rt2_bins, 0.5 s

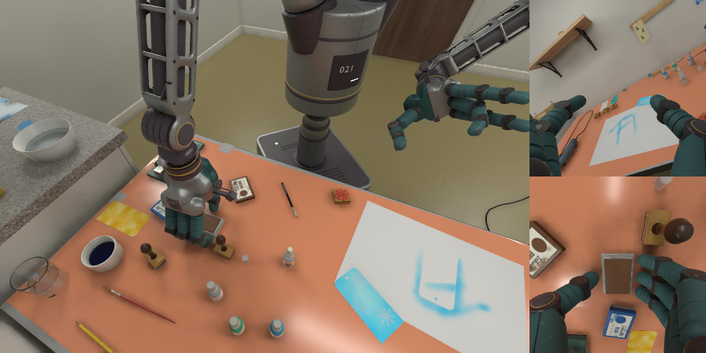R 520 -661 29, 1 -1 -100, 77 -63 1, 73, tips 0 -52 232, 37 50 235, 0 49 235, -37 49 235. L 622 -41 251, 75 -66 5, -53 -63 -56, 128, tips 0 80 232, 37 -164 207, 0 -76 235, -37 -164 207. Camera 937 -599 685, -60 19 -77, 33 94 -2

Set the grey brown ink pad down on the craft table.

0 128 128 141 129 126 126 156 128 127 127 128 128 128 128 128 128 128 128 128 128 128 128 128 128 128 94 128 128 128 128 128 128 128 128 128 128 128 128
